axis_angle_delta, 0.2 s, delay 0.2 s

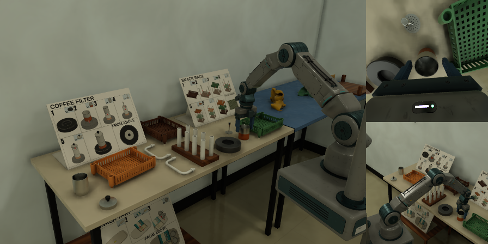R 667 -29 837, -1 0 -100, 0 -100 0, 80. Base. Camera -527 965 1494, 82 -43 -38, -46 -89 1

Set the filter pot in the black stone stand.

position: 0.0 0.0 -0.6; rotation: 0.01 -0.99 0.11 0.2
